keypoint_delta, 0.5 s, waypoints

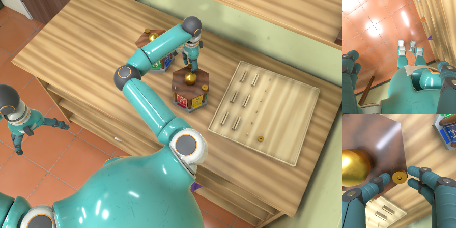R 47 1112 791, 0 100 0, -35 0 94, 28, tips 0 -23 146, 12 22 147, -12 22 147. L -421 881 372, 0 100 0, 88 0 47, 126, tips 0 75 145, 12 -74 147, -12 -74 147. Base. Camera 1257, -3 89 45, 100 3 0

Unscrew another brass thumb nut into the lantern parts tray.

R501500500495501509502501488t500506500i500495500m500495500 L498500500502499499502500499 B500500500
